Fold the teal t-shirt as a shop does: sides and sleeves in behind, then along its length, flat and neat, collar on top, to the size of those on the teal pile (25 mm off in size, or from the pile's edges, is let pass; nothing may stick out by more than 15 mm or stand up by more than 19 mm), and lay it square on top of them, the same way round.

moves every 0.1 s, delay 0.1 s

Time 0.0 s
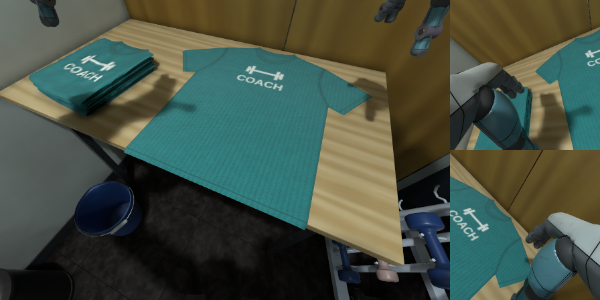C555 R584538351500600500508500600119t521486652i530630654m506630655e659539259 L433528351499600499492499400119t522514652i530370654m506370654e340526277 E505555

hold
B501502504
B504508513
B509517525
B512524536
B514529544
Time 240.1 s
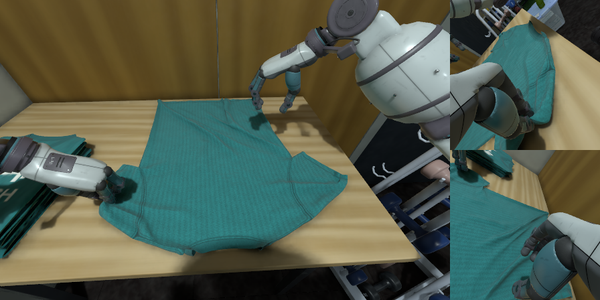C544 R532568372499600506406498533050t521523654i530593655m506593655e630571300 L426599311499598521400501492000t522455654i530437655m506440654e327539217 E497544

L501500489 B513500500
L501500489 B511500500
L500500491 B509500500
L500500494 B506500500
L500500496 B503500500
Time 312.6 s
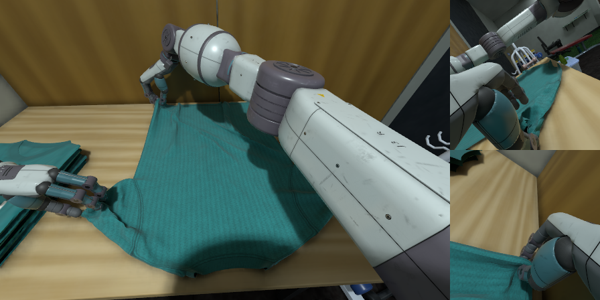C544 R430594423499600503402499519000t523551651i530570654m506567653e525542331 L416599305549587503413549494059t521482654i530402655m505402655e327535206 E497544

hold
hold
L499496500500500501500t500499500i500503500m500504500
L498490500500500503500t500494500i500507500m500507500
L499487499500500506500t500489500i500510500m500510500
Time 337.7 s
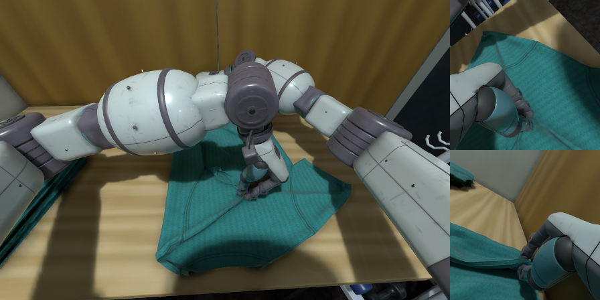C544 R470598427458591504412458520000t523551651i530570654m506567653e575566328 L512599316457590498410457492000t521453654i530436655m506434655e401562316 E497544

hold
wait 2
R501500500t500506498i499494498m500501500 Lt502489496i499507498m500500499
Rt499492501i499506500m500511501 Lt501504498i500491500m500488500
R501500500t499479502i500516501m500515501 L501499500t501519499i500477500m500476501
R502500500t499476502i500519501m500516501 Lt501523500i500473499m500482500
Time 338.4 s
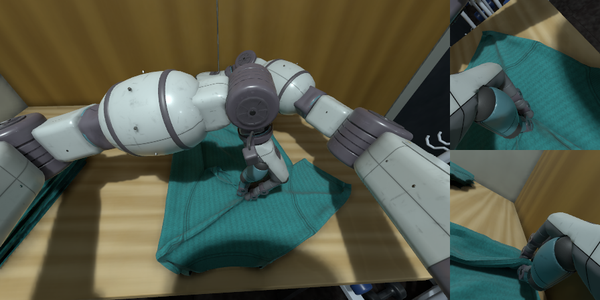C544 R470598427458591504412458520006t522547652i529573654m506574654e576566328 L512599316458591498410458492004t521455653i530432655m506427654e401562317 E497544

R503499500t500484501m500512501 Li500480499m500486500
R503499500i500505500m500507500 L500498500i500492499
R504499500 L501497500t500502500
R506499500 L501497500
R507498501 L501497500
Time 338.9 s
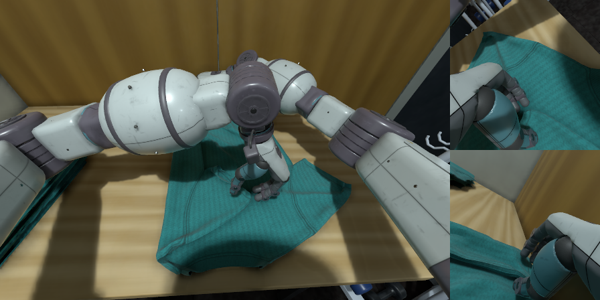C544 R472598427458591504412458520041t521527653i530589655m505589654e577566328 L513598316458591498410458492047t521476654i530408654m506408655e402562317 E497544

R509498501 L502496501
R511498501 L502494501
R513497500 L502493500
R513495500 L501491499
R514493501 L500489500
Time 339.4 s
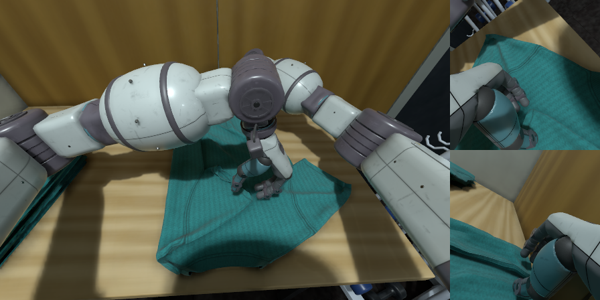C544 R478596427458591505412458520042t521527653i530589655m505589654e581566327 L514595316458591498410458492048t521476654i530408654m506408655e403560318 E497544

R516491500e513493499 L499487501
R520484495500500496500 L494483502500499496500e488492497
R523477490500500492500 L487480504501499492500
R524474487500500490500 L483479506501498491500
R524479486499500490500 L482482507501498491500
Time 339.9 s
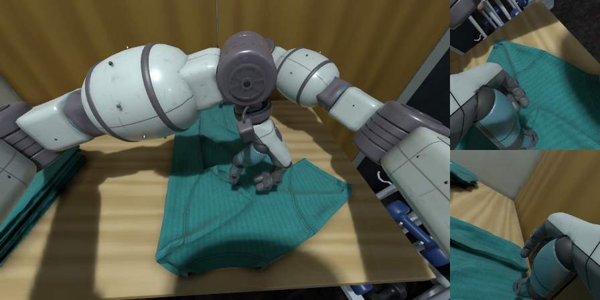C544 R487589425463593505409463520042t521527653i530589655m505589654e589560326 L511587317463593499408463491048t521476654i530408654m506408655e398557316 E497544

R526483485499500491500 L483485509501498492500
R526487484499500493500 L483487510500498493500
R527489483499500495500e527486490 L483488510500497495500
R527490482498500496500 L483488511501497496500
R527489480498500496500 L482489512501497496500
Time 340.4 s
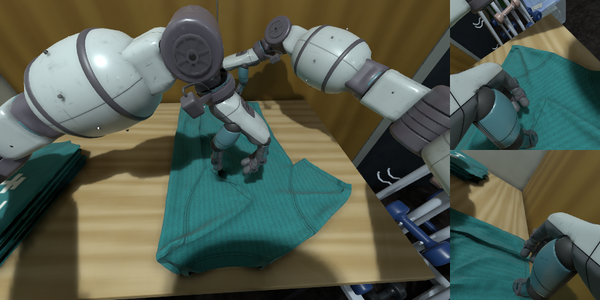C544 R503580416478597504405478521042t521527653i530589655m505589654e606549321 L501578323478597499404478485048t521476654i530408654m506408655e382558307 E497544

R526491479498500496500 L482490513501497496500
R527492479499500496500 L482491513500498496500
R527492478499500496500 L482491514500498496500
R528493477498500496500e526489484 L481491515501497496500
R527493476498500496500 L481492516501497496500e482497486
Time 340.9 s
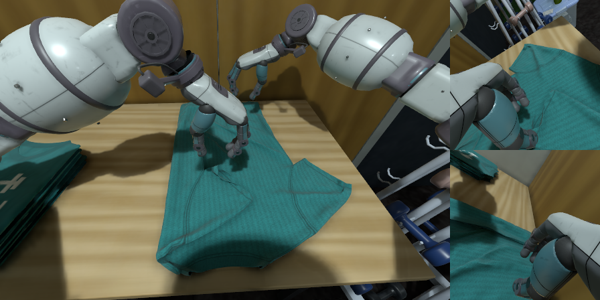C544 R518575404485599503403485521042t521527653i530589655m505589654e621545312 L492573330486599499403486481048t521476654i530408654m506408655e372558300 E497544

R528495475498501496500 L480494516501497496500
R528496474498501496500 L480495517501497496500
R528498473498500496500 L480497519500497496500
R526498474499500496500 L481498518500498497500
R516499484 L488498511501499498500
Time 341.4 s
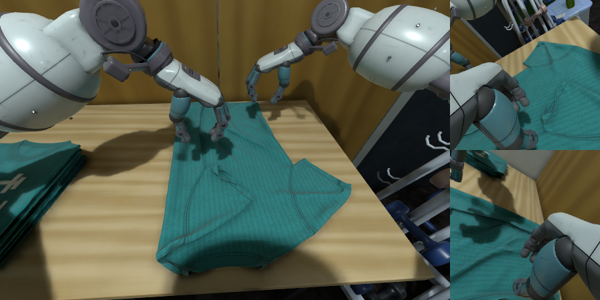C544 R534573389493600501403493523042t521527653i530589655m505589654e635543301 L481570340494600499403494475048t521476654i530408654m506408655e364559293 E497544

R505499495499500499500
R500500500 L500501501
L500501501
R501501500t500503500i500498500m500498500 L500500501t500497500i500501501m500502500
R504500496t500506500i500495500m500495500 L503500505i500500501m500501499
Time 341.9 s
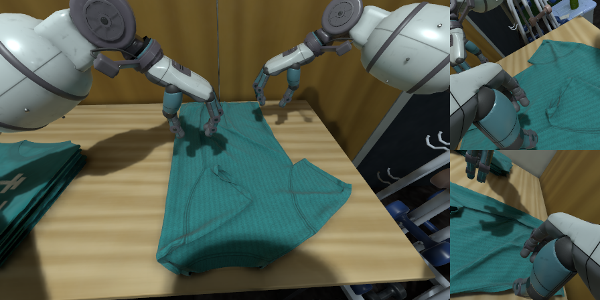C544 R537573386495600500403495523042t521527653i530589655m505589654e636542300 L479570342495600500403495475047t521476654i530408654m506408655e364559292 E497544

R508500492i500495500 L505500511500499500500t500493499i500503499m500502499
R512500490t500502500i500499500m500499500 L507500517t500499500i500503500m500502500
R514500488500499499500t500507499i500495499m500498500 L509500520i500502500
R515500486t500501500i500498500m500499500e513497486 L511501522501500499500
R516500484t500506498i500495499m500497499e513496486 L511501524
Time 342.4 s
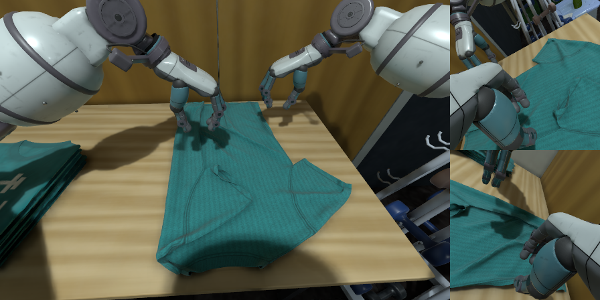C544 R542573382496600501403496522028t522535653i530583654m506584654e642542294 L483570349495600500404495474041t521472653i530411655m506411654e369559297 E497544

R518500483499499499500t500497500i500501500m500499500e515499482 L512501527501499499500
R519500482e515500481 L514501529501499499500
R519501480e516499479 L515502530501499499500
R520502479499499499500e515498480 L516503531501499499500
R520501478 L517503533
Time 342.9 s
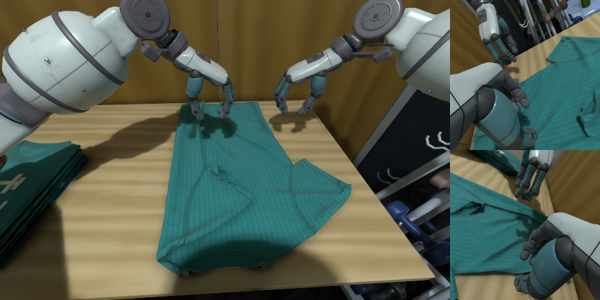C544 R552573371497600500402497521029t522533653i530583654m506583654e650541283 L490571365497600501404497473041t521473654i530411655m506411654e380560305 E497544

R520500477500499499500 L517503534502499499500
R520500477500499499500 L518503534e524497515
R518501476499499499500 L520503534502499499500e525496515
R517501475499499499500 L521504535502499499500e527497515
R517502474499499499500 L521506535501499499500e528498514
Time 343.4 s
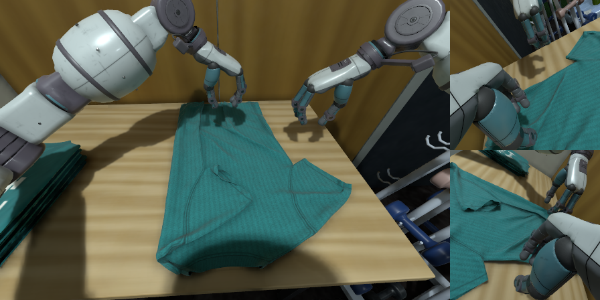C544 R563574359499600500402499520030t522533653i530583654m506583654e659540270 L500573384499600502404499471041t521473654i530411655m506411654e394558314 E497544

R516502474499499499500 L522506535501499499500e531496515
R515503473500498499500 L524505535
R515504472500498500500 L526506536
R515505472499498501500 L527508536
R514507473 L527510535
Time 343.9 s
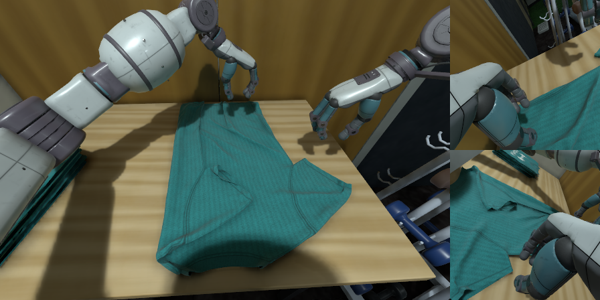C544 R572575344500600500401500517030t522533653i530583654m506583654e666539254 L513577403499600502404500471041t521473654i530411655m506411654e414556322 E497544

R513509474499498500500 L526511534
R512510476 L524511532
R511510478500499500500 L522512528
R510511481500498500500 L519513524
R508511484 L516513522e531493503
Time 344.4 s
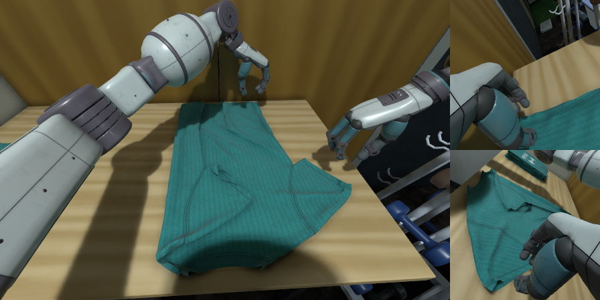C544 R578580330500600500401500514030t522533653i530583654m506583654e670538240 L526583420499600502404500471041t521473654i530411655m506411654e437552327 E497544

R506511488499499500500 L513513518e525493502
R505512491499499500500 L510513514
R503515493 L508515511
R502518494 L506517508
R502518496 L504517506
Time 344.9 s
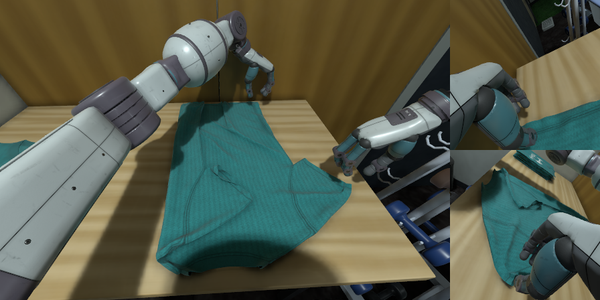C544 R581588325500600499401500512030t522533653i530583654m506583654e671537234 L532591428499600503404500471041t521473654i530411655m506411654e449551328 E497544

R501516497 L503515505
R500509499 L501508503
hold
R500500500 L500499500
hold
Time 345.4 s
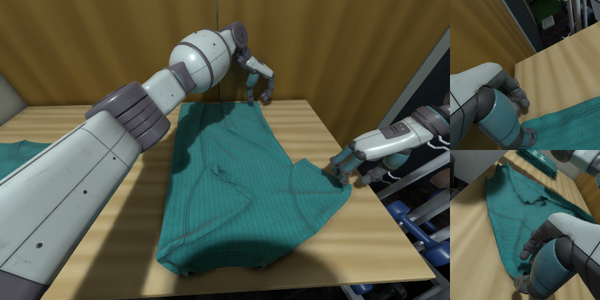C544 R582593324500600499401500512030t522533653i530583654m506583654e671537233 L532596430499600503404500471041t521473654i530411655m506411654e452552327 E497544

hold
R500502500 L500502500
R500503500 L499504500
R500505500 L499505500
R500506501501500501500 L499506500499500499500
